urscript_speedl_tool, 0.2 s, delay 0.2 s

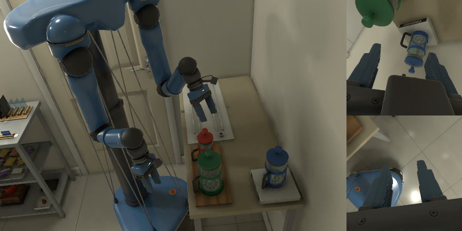R -189 920 710, 19 96 -21, -47 -10 -87, 39. L 51 807 967, 30 86 -41, 59 16 79, 70. Base. Camera 1136, -8 63 77, 99 12 0

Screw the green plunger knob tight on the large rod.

speedl(in_tool([0.000, 0.000, 0.000, 0.00, 0.00, 0.00]), a=5) # right
rq_move(148) # right
speedl(in_tool([0.028, 0.036, -0.021, 0.02, -0.01, -0.01]), a=5) # left
rq_move(64) # left
set_base([0.000, 0.000, 0.00])
